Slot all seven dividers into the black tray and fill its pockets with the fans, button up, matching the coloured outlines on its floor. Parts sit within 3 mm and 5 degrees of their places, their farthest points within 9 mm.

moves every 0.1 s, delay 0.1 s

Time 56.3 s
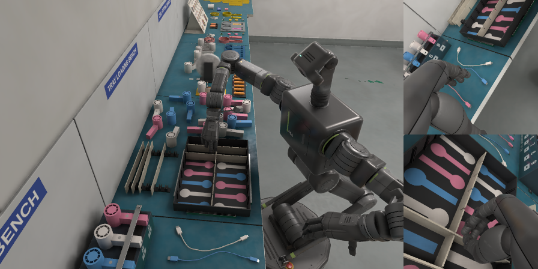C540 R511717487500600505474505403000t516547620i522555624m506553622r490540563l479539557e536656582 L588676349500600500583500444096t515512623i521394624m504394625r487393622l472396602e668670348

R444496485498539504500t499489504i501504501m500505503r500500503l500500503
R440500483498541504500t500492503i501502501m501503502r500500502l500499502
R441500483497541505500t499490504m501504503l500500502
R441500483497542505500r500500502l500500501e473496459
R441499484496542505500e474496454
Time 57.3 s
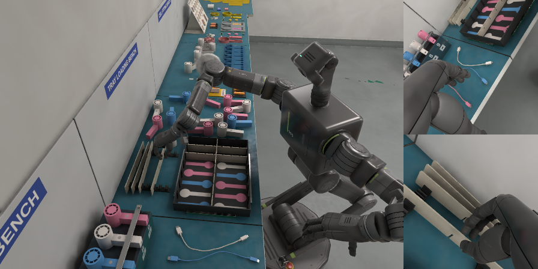C540 R454719470492600501401492507007t515536625i523557625m506558626r490540566l479539559e514655541 L588677349500600500583500444096t515512623i521394624m504394625r487393622l472396602e668671348

R492515500
R500509502
hold
R501500501
hold
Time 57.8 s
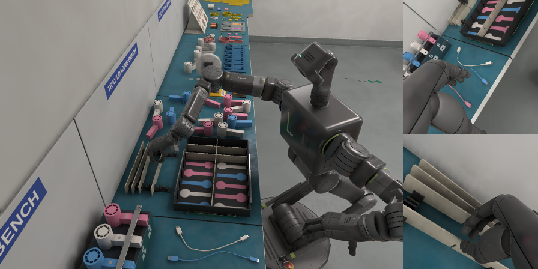C540 R453722470491600501401491509007t515536625i523557625m506558626r490540566l479539559e513658539 L588676349500600500583500444096t515512623i521394624m504394625r487393622l472396602e668670348

hold
hold
R501499501
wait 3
R501504501
R501508502
R502512502499500500500
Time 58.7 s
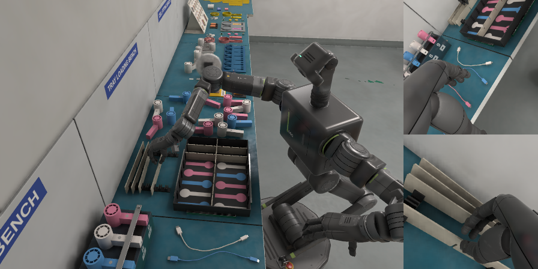C540 R453724470491600501401491509007t515536625i523557625m506558626r490540566l479539559e513659539 L588677349500600500583500444096t515512623i521394624m504394625r487393622l472396602e668670348

R501510502
R501507501
hold
hold
hold
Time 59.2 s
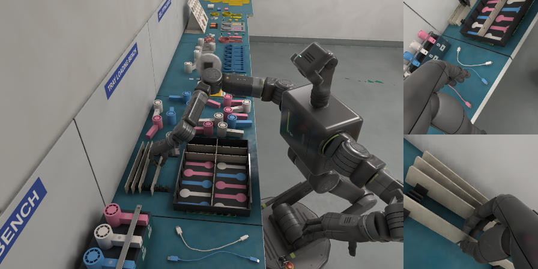C540 R454727470491600501401491509007t515536625i523557625m506558626r490540566l479539559e513661539 L588677349500600500583500444096t515512623i521394624m504394625r487393622l472396602e668670348

Rt500507500i500496501m500494500
hold
Ri500495500m500494500
Rt501507497i499497498m500497498r500500499
Rt502517493i498493496m499493495r500500497l500500498
Rt503526488i497489495m499489493
